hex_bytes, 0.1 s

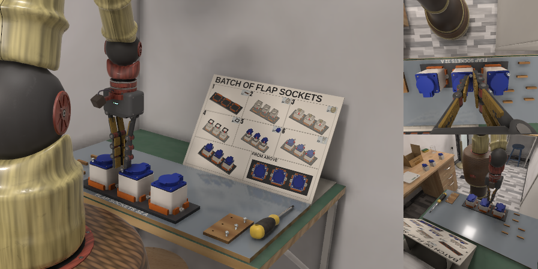R -174 446 1122, 0 100 0, -83 0 56, 12. Camera 559, 1 31 95, 100 -5 0

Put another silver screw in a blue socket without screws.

800800800800800800D2D
